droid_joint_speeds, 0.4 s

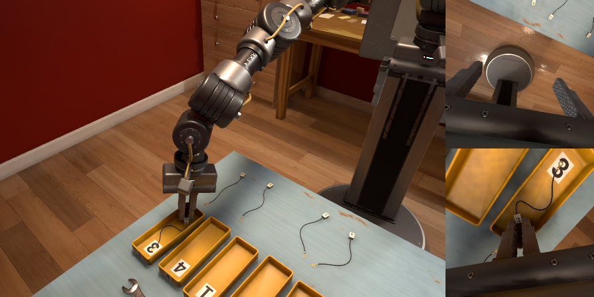R joints 85 12 -130 24 -54 29 75, 739 -356 25, 20 -3 -98, 66 -73 15, 9. L joints 135 -6 -124 102 -43 36 -161, 457 -8 269, 0 0 -100, 0 -100 0, 110. Torso joints 703. Camera 1110 -19 586, -67 -43 -61, -54 84 -1

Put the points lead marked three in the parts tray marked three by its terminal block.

[-0.01, 0.00, 0.00, -0.01, 0.00, 0.00, 0.01, 1.00, 0.00, 0.00, 0.00, 0.00, 0.00, 0.00, 0.00, 0.00, 0.000]
